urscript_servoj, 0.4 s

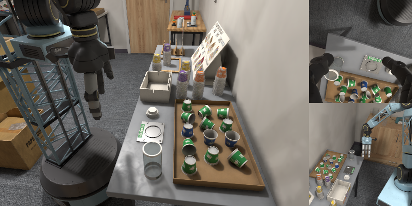R joints 56 28 34 119 -24 40 -128, 548 -258 1079, 0 0 -100, -53 85 0, 101, tips 0 -68 176, 30 122 160, 0 56 178, -30 122 160. Torso joints 619. Base. Camera 896 -613 1387, -34 74 -58, 91 41 -2
servoj([0.9822, 0.4834, 0.6008, 2.0820, -0.4233, 0.6982, -2.2352])
rq_move(86)
set_thumb([0.000, -0.068, 0.176])
set_index([0.030, 0.122, 0.160])
set_middle([0.000, 0.056, 0.178])
set_ring([-0.030, 0.122, 0.160])
set_torso([0.619])
set_base([0.000, 0.000, 0.0000])

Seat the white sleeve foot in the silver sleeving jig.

servoj([0.9075, 0.5308, 0.6289, 2.1301, -0.5268, 0.6403, -2.3146])
rq_move(136)
set_thumb([0.000, -0.054, 0.175])
set_index([0.030, 0.124, 0.157])
set_middle([0.000, 0.038, 0.178])
set_ring([-0.030, 0.124, 0.157])
